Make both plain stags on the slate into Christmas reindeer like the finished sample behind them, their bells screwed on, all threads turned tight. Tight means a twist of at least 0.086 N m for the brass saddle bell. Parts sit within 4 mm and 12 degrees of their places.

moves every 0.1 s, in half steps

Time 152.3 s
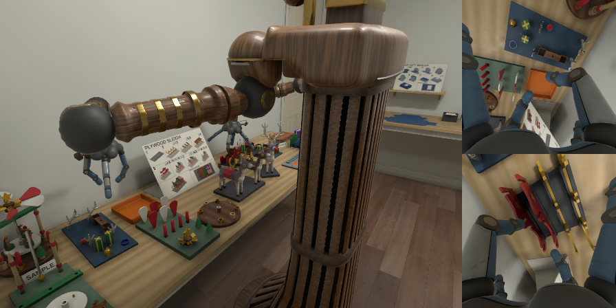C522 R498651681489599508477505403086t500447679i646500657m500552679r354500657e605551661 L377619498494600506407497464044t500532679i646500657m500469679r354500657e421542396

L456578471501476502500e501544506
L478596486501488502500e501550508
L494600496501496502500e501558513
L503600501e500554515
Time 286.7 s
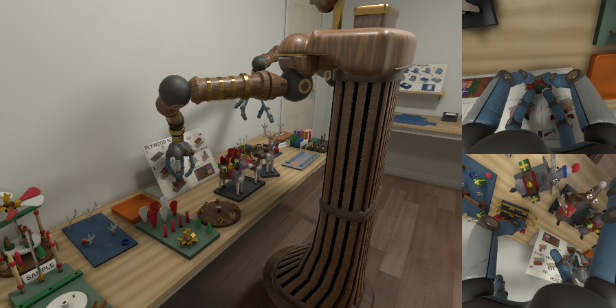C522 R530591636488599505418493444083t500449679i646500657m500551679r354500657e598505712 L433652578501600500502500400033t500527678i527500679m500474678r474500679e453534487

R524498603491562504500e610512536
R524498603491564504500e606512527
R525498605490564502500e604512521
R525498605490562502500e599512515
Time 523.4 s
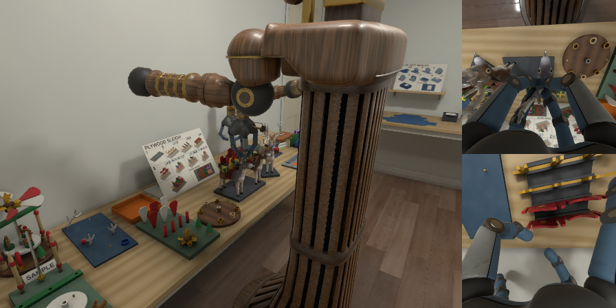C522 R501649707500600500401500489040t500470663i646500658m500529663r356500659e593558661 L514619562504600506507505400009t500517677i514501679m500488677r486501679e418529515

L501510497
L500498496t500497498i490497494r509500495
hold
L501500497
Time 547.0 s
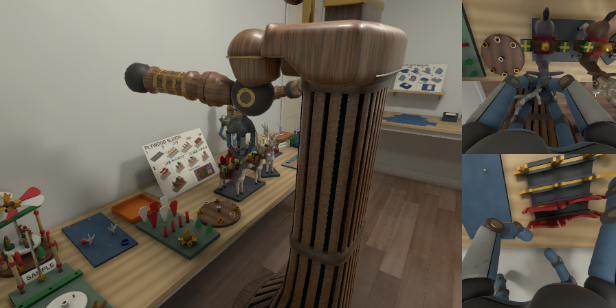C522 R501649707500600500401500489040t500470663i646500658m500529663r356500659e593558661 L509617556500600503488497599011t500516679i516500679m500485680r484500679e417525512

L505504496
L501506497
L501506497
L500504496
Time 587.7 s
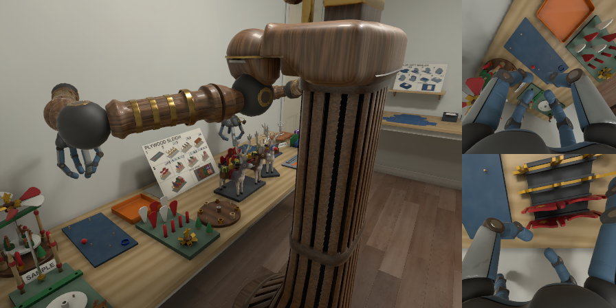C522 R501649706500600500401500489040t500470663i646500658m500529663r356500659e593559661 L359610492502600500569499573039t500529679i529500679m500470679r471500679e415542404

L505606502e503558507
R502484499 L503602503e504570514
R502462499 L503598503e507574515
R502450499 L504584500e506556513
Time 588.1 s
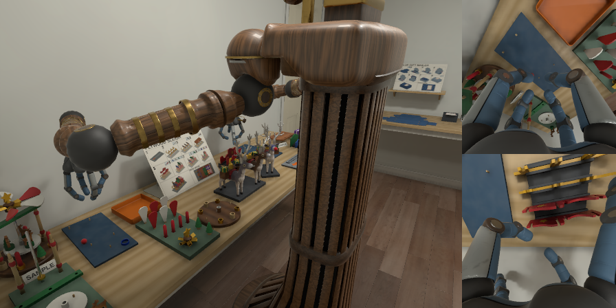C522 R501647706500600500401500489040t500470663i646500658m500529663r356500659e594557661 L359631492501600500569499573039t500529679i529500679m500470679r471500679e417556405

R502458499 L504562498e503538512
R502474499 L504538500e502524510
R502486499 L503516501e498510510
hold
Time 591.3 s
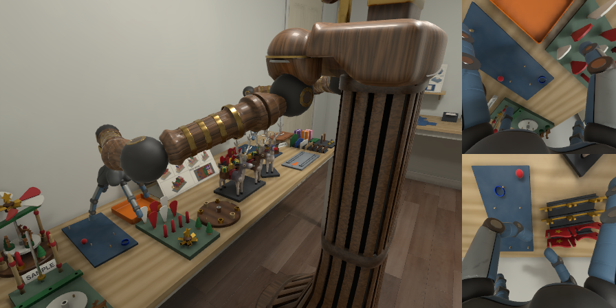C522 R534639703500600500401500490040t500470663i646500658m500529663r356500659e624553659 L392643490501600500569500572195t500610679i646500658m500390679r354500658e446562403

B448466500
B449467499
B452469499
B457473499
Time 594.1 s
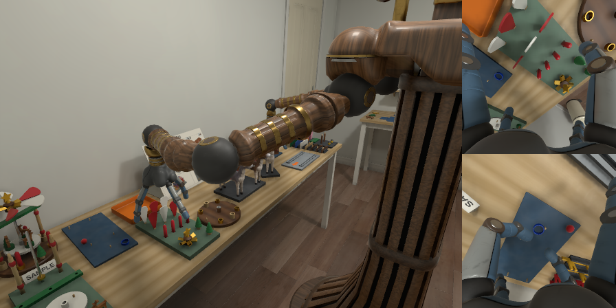C522 R569662714500600500419500441040t500470663i646500658m500529663r356500659e649563651 L430643486501600500569500572195t500610679i646500658m500390679r354500658e488562400

hold
hold
R503520501502498499500 Lt500496500m500503500
R503542501 Lt500491500m500509500
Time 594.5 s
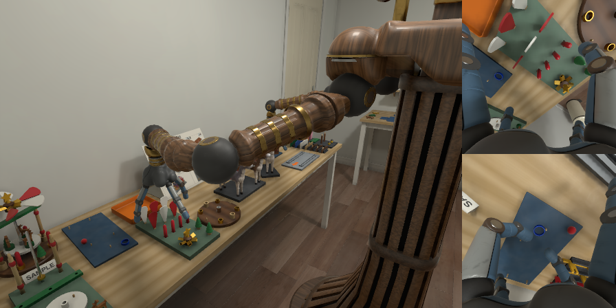C522 R569663714500600500419500441040t500470663i646500658m500529663r356500659e648564651 L430643486501600500569500572195t500609679i646500658m500391679r354500658e488562400

R502556499 Lt500488500m500512500
R502556499 Lt500490500m500511500
R501546497 Lt500492500m500511500
R504530498 Lt500494500m500511500
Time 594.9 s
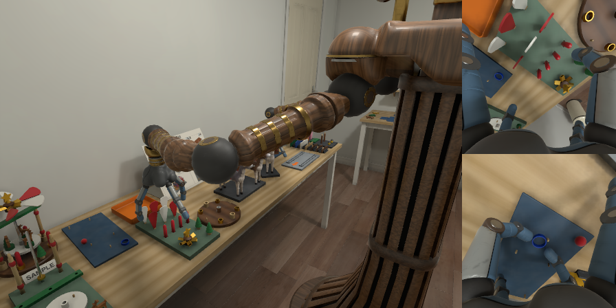C522 R569676714500600500419500441040t500470663i646500658m500529663r356500659e643571648 L430643486501600500569500572168t500595679i646500658m500407679r354500658e488562400

R502516499 Lt500495500m500511500
Lt500494500m500511500
Lt500493500m500511500
Lt500492500m500511500
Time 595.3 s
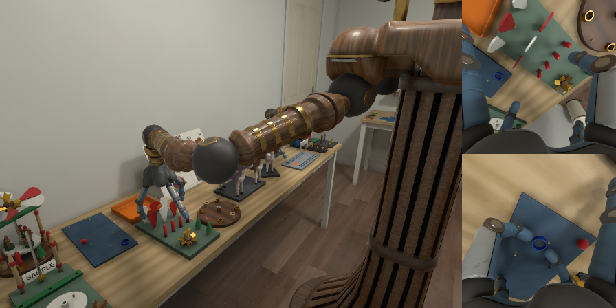C522 R569678714500600500419500441039t500470663i646500658m500529662r356500659e643572647 L430643486501600500569500572146t500587679i646500658m500420679r354500658e488562400

Rm500501501 Lt500492500m500511500
Lt500492500m500511500
Lt500492500m500512500
Rt500500501 Lt500492500m500512500
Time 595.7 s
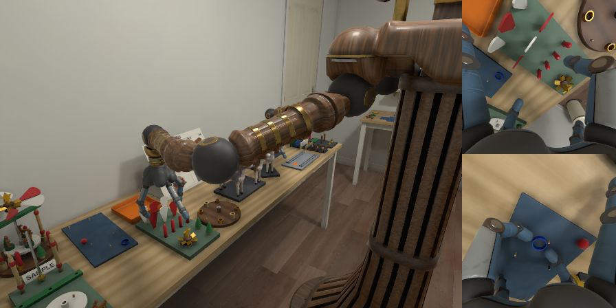C522 R569678714500600501419501441039t500470663i646500658m500529662r356500659e643572647 L430643486501600500569500572126t500578679i646500658m500432679r354500658e488562400

Lt500492500m500512500
Rm499502501 Lt500491500m500512500
Lt500489500m500513500
Lt500488500m500513498
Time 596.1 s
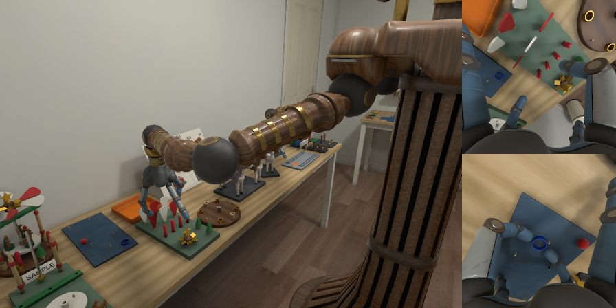C522 R569677714500600501419501441039t500471663i646500658m500530662r356500659e643572647 L430643486501600500569500572096t500564679i646500658m500448679r354500658e488562400

Lt500488500m500513493
Lt500488500m500512489
Rm499502502 Lt500487499m500511486
Lt500487495m500511490
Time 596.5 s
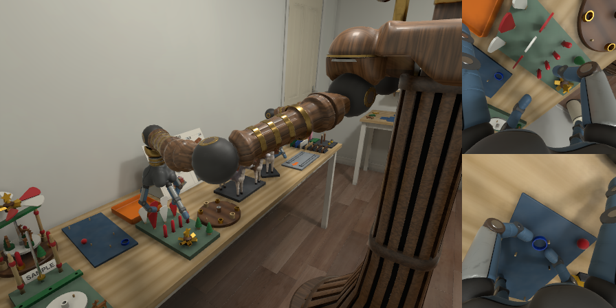C522 R569677714500600501419501441039t500471663i646500658m500530662r356500659e643572647 L430643486501600500569500572064t500549679i646500658m500464666r354500658e488562400

Rt500499501 Lt500487490m500504495
Lt500490488m500504498
Lt500489489
Lt500493497m500503499
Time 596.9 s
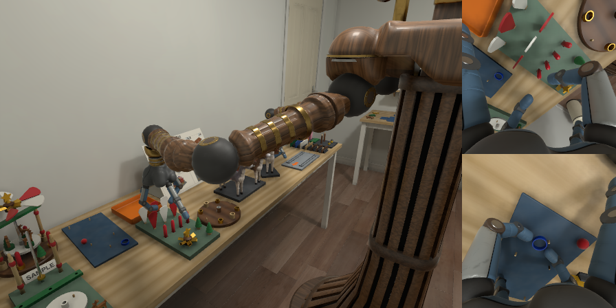C522 R569677714500600501419501441039t500471663i646500658m500529663r356500659e643572648 L430643486501600500569500572045t500534665i646500658m500469663r354500658e488562400

Lt500503503m500501500
Lt500502500m500501500
Rt500498500 Lt500499496
Lt500495495
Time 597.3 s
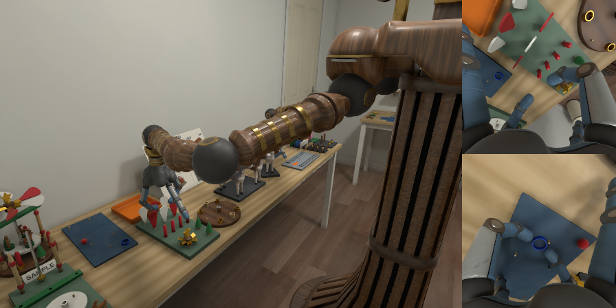C522 R569677714500600501419501441040t500470663i646500658m500529663r356500659e643572648 L430643486501600500569500572043t500533664i646500658m500470663r354500658e488562400

Rt500500501m499501501r498500498 Lt500499499
Rt500505500m499496500 Lt500502500
Lt500502500
Rt500505500m500495500 Lt500499499i499500501m500504499r501500501
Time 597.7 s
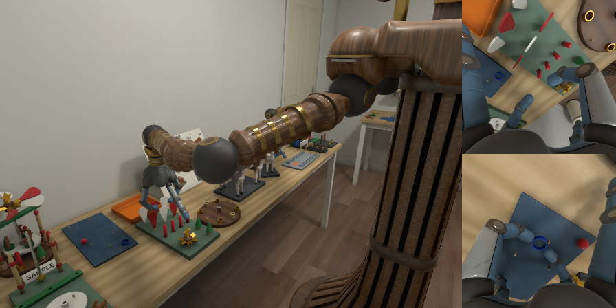C522 R569677714500600501420501441033t500474663i646500658m500527663r357500660e643572647 L430643486501600500569500572044t500534663i646500658m500470663r354500658e488562400

Rt500505500m500495500 Lt500496498i496500504m500507497r505500504
Rm500495500 Lt500495497i492500507m500508496r509500508
Rt500505500m500495500 Lt500498500i501500499m500497501r498500498
Rt500500499m500499500
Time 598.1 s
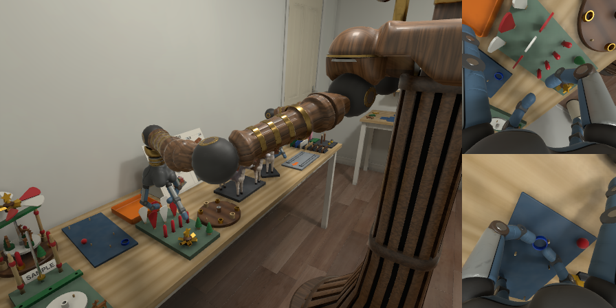C522 R569677714500600501419501441026t500478663i646500658m500524663r357500660e643572648 L430643486501600500569500572035t500530662i642500661m500475661r358500661e488562400

Rt500502498i496500503m500497497r499500499 Lt500500502r494500495
Ri492500506m500496497r503500502 Li504500496
Rt500503499i492500506r505500504
R506484495i493500505r505500504
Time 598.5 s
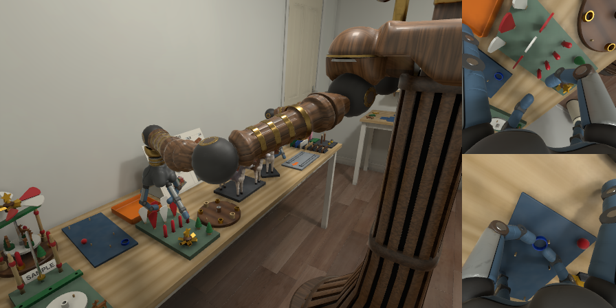C522 R569678714500600501419501441026t500478662i639500663m500523662r361500664e643572647 L430643486501600500569500572039t500530663i643500660m500471663r354500657e488562400

R510460493499500498500i494500504e510478508 Li504500496
R527446481500500491500i495500504r501500500e528464514
R550442464503500483500i496500503e548458518
R566448451504498479500i496500503e557464514
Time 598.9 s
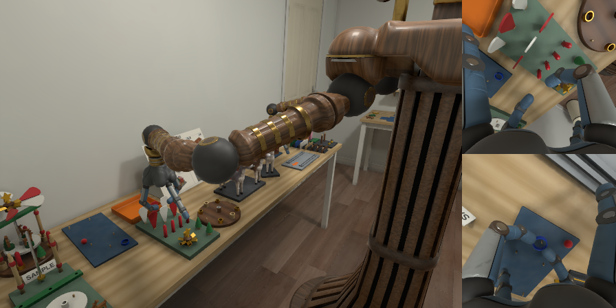C522 R577666709509600503420509441025t500478663i633500667m500523662r369500670e653565651 L430643486501600500569500572039t500530663i643500660m500471663r354500657e488562400

R573454443503496477500i494500504r496500497e555464510
R573464432503490481500e561468508
R571474424499478487500e568472505
R563488417493464494500
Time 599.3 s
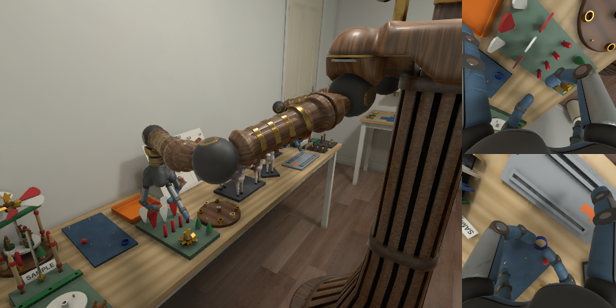C522 R592659694519598507430519431025t500478663i628500671m500523662r369500669e670557653 L430643486501600500569500572039t500530663i643500660m500471663r354500657e488562400

R557498411488452503500
R549506408484446509500
R542510409483442512500e577504481
R540514409484442514500e573504478
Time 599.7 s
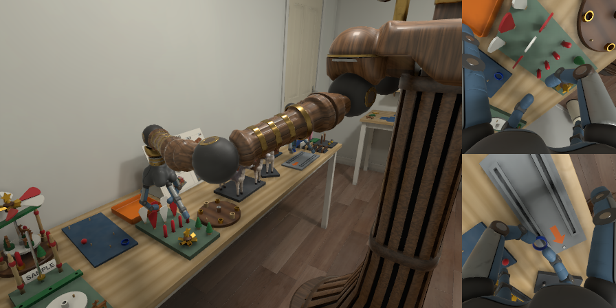C522 R601661676511599505458509410025t500478663i628500671m500523662r369500669e690557649 L430643486501600500569500572039t500530663i643500660m500471663r354500657e488562400

R540514409482442514500e576502475
R539514406482440514500
R536512405485442515500
R525512403489446516500
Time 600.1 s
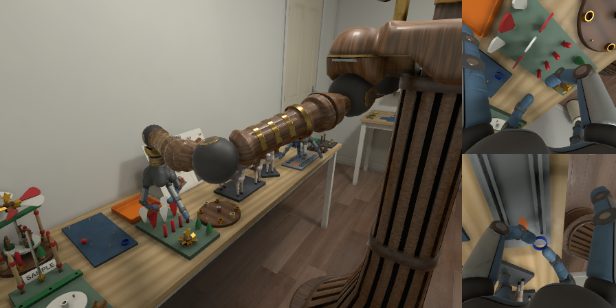C522 R610664653499600496507496400025t500478663i628500671m500523662r369500669e706557643 L430643486501600500569500572039t500530663i643500660m500471663r354500657e488562400

R511512398496452515500
R493510396505464515500
R476508399511476515500
R460506402517488514500
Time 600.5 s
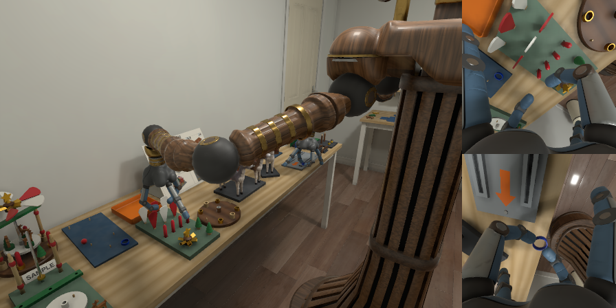C522 R606666630488599500531504405025t500478663i628500671m500523662r369500669e713562639 L430643486501600500569500572039t500530663i643500660m500471663r354500657e488562400

R447504407524498514500
R438502411528506514500
R434502416528510514500e432598491
R432502417531510515500t500502498i499500501m500497499e417606487
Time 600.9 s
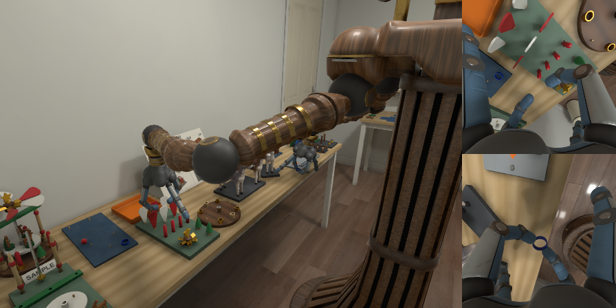C522 R594667614480596518527523407025t500478663i628500671m500523662r369500669e704578637 L430643486501600500569500572039t500530663i643500660m500471663r354500657e487562400

R432502417531510515500e400608481
R432502417531510515500e387608472
R433504418533510514500e375604462
R435504418533510514500e368598450
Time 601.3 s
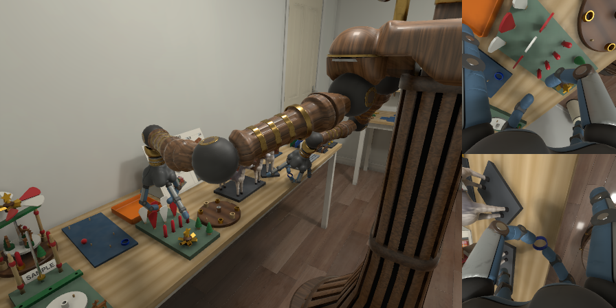C522 R578667597472587541516547413025t500478662i627500672m500523663r369500669e680601631 L430643486501600500569500572039t500530663i643500660m500471663r354500657e487562400

R433504418531510515500e367594437
R435500418531508515500e371584428
R435494418532506517500e380570422
R440488424528504518500e410560417
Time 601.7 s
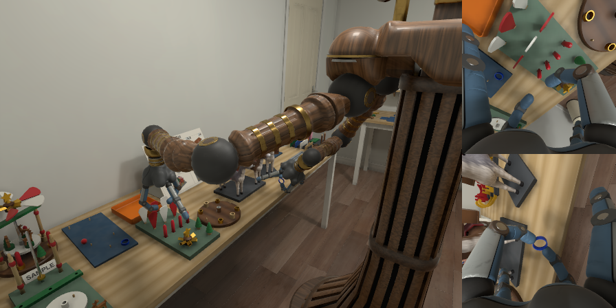C522 R563666579466571562504566425025t500478662i627500672m500523663r368500669e653620616 L430643486501600500569500572039t500530663i643500660m500471663r354500657e487562400

R449480435522500519500e459562409
R454472442519496518500e484558411
R452458443521492521500e480544426
R450446442522486525500e489536431
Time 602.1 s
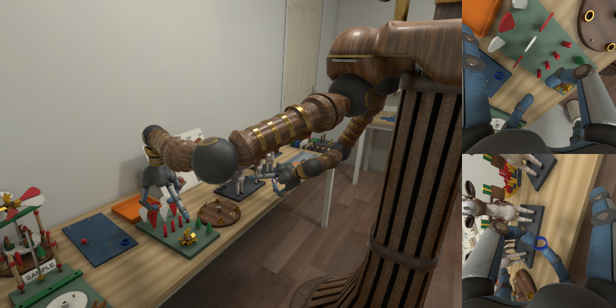C522 R550657563454553571494578438025t500478662i627500672m500523663r368500669e646632597 L430643486501600500569500572039t500530663i643500660m500471663r354500657e487562400

R450438443520482526500e503532437
R454430446517480528500e494516461
R456426450517478528500e476502486
R455426452517478528500e467494500
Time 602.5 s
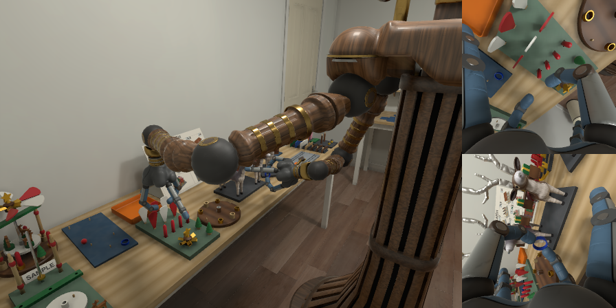C522 R538641551436534569486583446025t500478662i627500672m500523663r368500669e644636587 L430643486501600500569500572039t500530663i643500660m500471663r354500657e487562400

R454430455517478528500e466494502
R455438463515480524500
R458462488511486515500
R462484508506492508500
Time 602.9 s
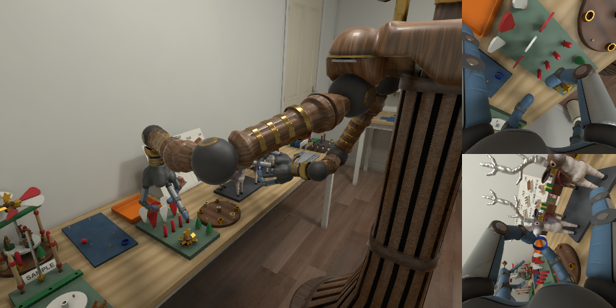C522 R528630545425519563480585451025t500478662i627500672m500523663r368500669e637635586 L430643486501600500569500572039t500530663i643500660m500471663r354500657e487562400

R477496512
hold
R501500502501498502500
hold
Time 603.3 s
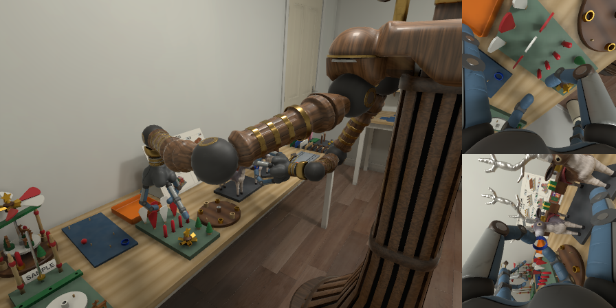C522 R526629546424517563479585452025t500478662i627500672m500523663r368500669e637634588 L430643486501600500569500572039t500530663i643500660m500471663r354500657e487562400

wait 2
R503498501
Rm501496498
R503498503
hold
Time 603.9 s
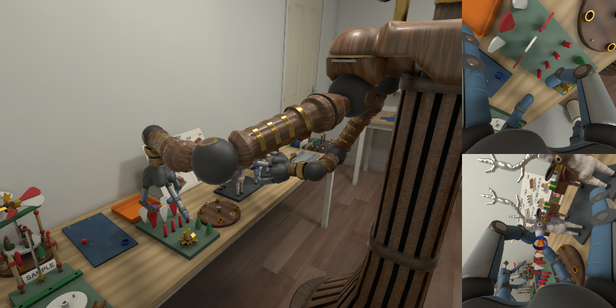C522 R526629547424517562479585452025t500478662i627500672m501523663r368500669e637634588 L430643486501600500569500572039t500530663i643500660m500471663r354500657e487562400

hold
R506498499
R516496493502504499500
R521494488503510497500e516522453
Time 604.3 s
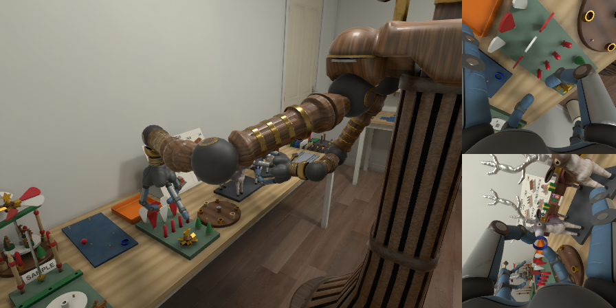C522 R528629546425517564479586453025t500478662i627500672m501523663r368500669e637635588 L430643486501600500569500572039t500530663i643500660m500471663r354500657e487562400

R505498498e527526448
R490502511e519514474
R489502514
hold
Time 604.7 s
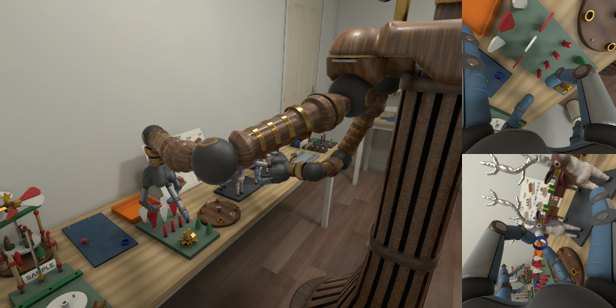C522 R526629547427518566479586454025t500478662i627500672m501523662r368500669e641638581 L430643486501600500569500572039t500530663i643500660m500471663r354500657e487562400

hold
R503498501
Rt500502500m499496498
hold
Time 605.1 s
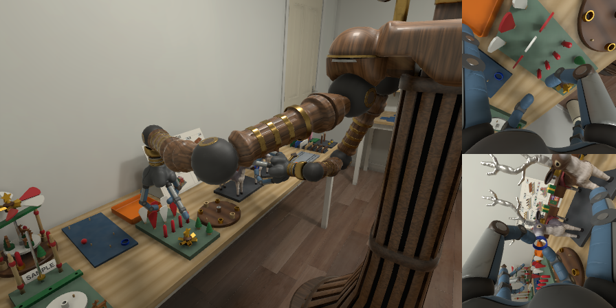C522 R526629547427517566479586454025t500478663i627500672m500523662r368500669e641638581 L430643486501600500569500572039t500530663i643500660m500471663r354500657e487562400

hold
R502498499501502502500
R500498500501504502500
R498498501
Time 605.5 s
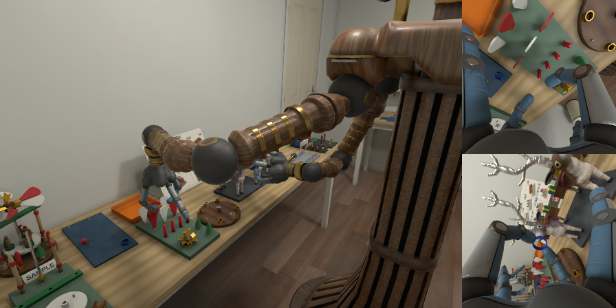C522 R526629547428517567477586454025t500478663i627500672m500523662r368500669e640638580 L430643486501600500569500572039t500530663i643500660m500471663r354500657e487562400

R498500501
R497500503
R496500506
R496500506
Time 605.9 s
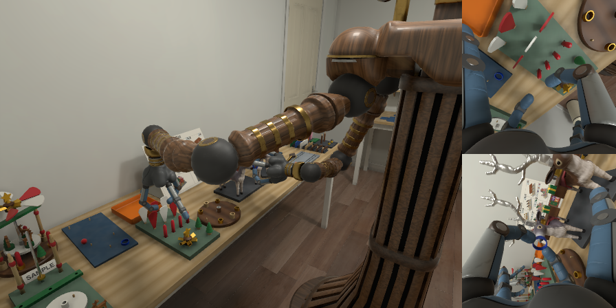C522 R524629548428517567477586454025t500478663i627500672m500523662r368500669e640638580 L430643486501600500569500572039t500530663i643500660m500471663r354500657e487562400

R496500506
R495500509
R495502509
R496502506
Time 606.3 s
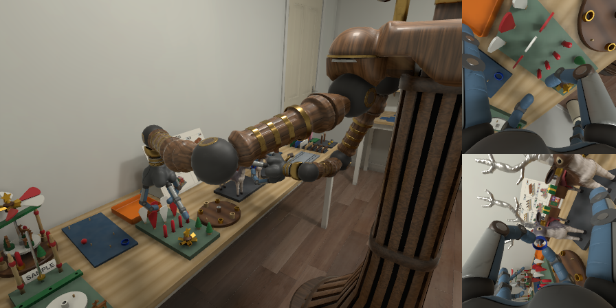C522 R523630550428517567477586454025t500478663i627500672m500523662r368500669e640638580 L430643486501600500569500572039t500530663i643500660m500471663r354500657e487562400

R496500506
R496498506
R494500507
R494500507
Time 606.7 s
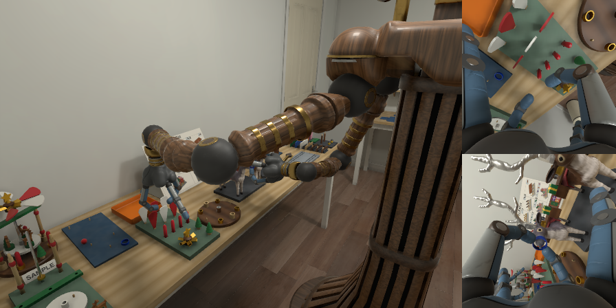C522 R521630551428517567477586454025t500478663i627500672m500523662r368500669e640638581 L430643486501600500569500572039t500530663i643500660m500471663r354500657e487562400

R494500507
R496502506
R496502506
R494500507t500503497m500497498
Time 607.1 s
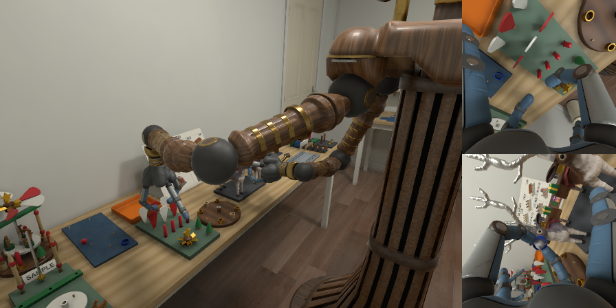C522 R519631552428517567477586454025t500478663i627500672m500523662r368500669e639638581 L430643486501600500569500572039t500530663i643500660m500471663r354500657e487562400

R494500507
R498500505
R500498504
hold
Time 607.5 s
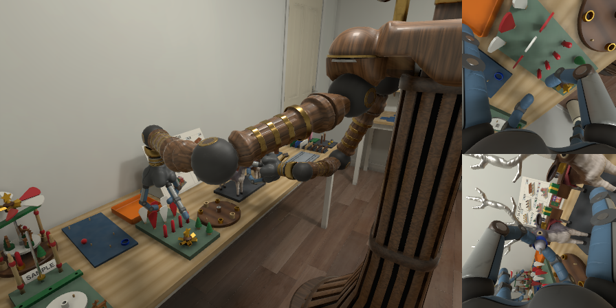C522 R518631553428517567477586454025t500479662i627500672m500523663r368500669e639638581 L430643486501600500569500572039t500530663i643500660m500471663r354500657e487562400

hold
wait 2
Rt500501500m500498499r498500499
Rt500501500m500499500r499500500
Rt500499500m500501500
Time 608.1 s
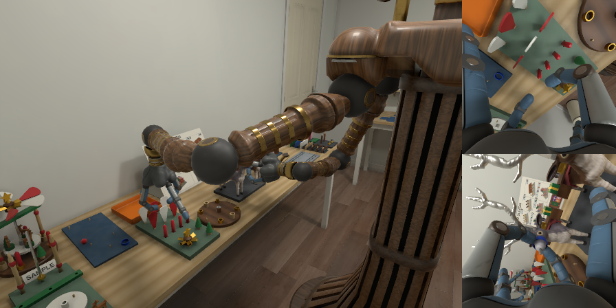C522 R518631553428517567477586454026t500478663i627500672m500524663r368500669e639638581 L430643486501600500569500572039t500530663i643500660m500471663r354500657e487562400

Rt500498500m500502500
Rt500497499m500502499
Rt500497500m500503500
Rt500495500i508500495m500504500r494500495
